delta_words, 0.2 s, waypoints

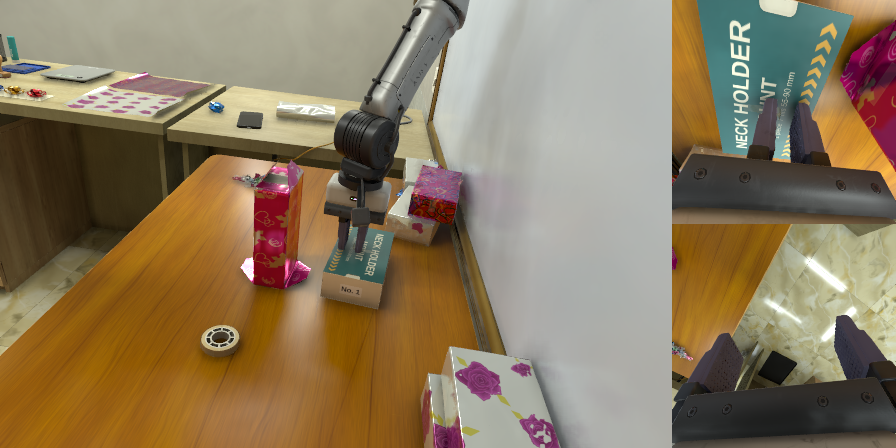R -442 130 519, 19 98 -10, -79 9 -61, 94. L 65 374 644, 0 100 0, -98 0 22, 17. Camera 1156, 5 47 88, 99 -10 0

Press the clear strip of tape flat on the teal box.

R right 0 L left 3 up 1 tipaway 0
